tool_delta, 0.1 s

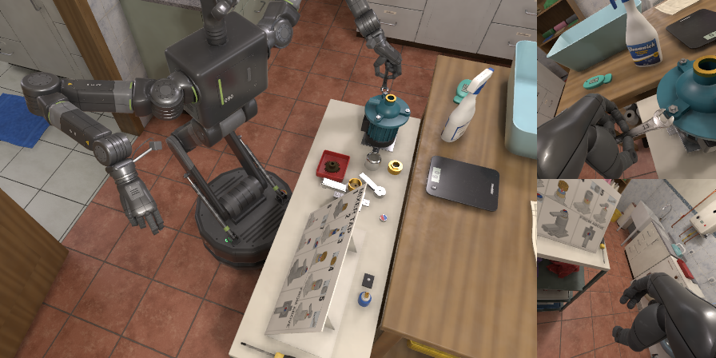R -352 930 513, -1 99 -15, 56 -12 -82, 35, tips 15 22 125, 24 72 126, 6 72 125, -10 40 66, -21 39 60. L 396 1017 1146, -6 98 -18, -98 -2 21, 2, tips 18 -34 107, 19 -56 109, 7 -45 63, -10 -43 56, -22 -42 51. Base. Camera 1976, -3 82 57, 100 4 0

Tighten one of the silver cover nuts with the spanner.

R500500500500500500501t500499500m500499500r500500500l500500500 L501500504500500499498t500493497i501507496m500500500r500500500l500500500 B500500500
